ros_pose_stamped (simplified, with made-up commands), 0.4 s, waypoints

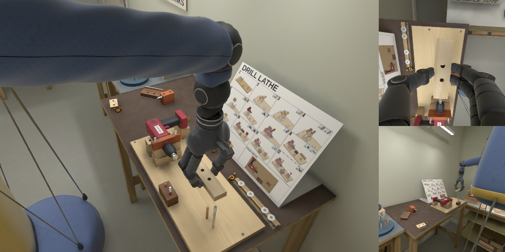R 538 -715 197, 0 1 -100, -100 7 0, 31, tips 0 -27 176, 15 27 178, -15 27 178. Base. Camera 244 -1098 749, 41 66 -63, 85 -53 0
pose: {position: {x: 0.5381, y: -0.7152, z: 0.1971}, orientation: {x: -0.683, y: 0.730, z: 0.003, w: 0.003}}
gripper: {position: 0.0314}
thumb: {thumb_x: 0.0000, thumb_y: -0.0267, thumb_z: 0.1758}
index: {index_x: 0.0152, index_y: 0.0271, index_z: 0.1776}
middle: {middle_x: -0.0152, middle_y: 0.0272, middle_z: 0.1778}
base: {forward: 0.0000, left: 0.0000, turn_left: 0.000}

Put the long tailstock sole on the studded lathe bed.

pose: {position: {x: 0.5328, y: -0.7570, z: 0.1699}, orientation: {x: -0.688, y: 0.726, z: -0.002, w: 0.002}}
gripper: {position: 0.0169}
thumb: {thumb_x: 0.0000, thumb_y: -0.0050, thumb_z: 0.1679}
index: {index_x: 0.0152, index_y: 0.0093, index_z: 0.1723}
middle: {middle_x: -0.0152, middle_y: 0.0094, middle_z: 0.1725}
